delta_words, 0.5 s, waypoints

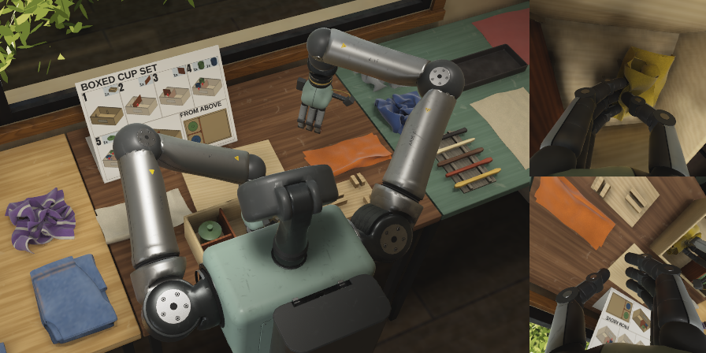R 203 1310 1241, 0 100 0, -36 0 -93, 22, tips 0 -21 145, 23 19 147, 0 19 146, -23 19 147. L 80 1515 1013, 15 98 8, 89 -17 42, 0, tips 0 14 144, 23 3 146, 0 -4 147, -23 1 145. Base. Camera 1554, 4 78 62, 100 -5 0

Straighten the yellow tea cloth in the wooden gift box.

R open 1t500500500i500500500m500500500r500499501 L right 2 down 1 away 1 tipaway 0 close 1t500496499i500500499m500504499r500500500 B500500500
